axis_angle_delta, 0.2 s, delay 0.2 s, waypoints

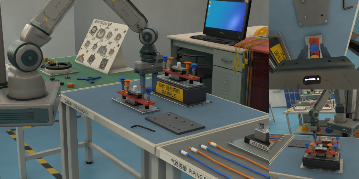R 549 31 98, 0 -1 -100, -87 -49 0, 44. Base. Camera 357 -1750 591, 7 96 -27, 100 -8 0

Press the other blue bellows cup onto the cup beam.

position: 0.0 0.0 0.9; rotation: -0.43 -0.34 -0.83 0.4
base: 0.0 0.0 0.0
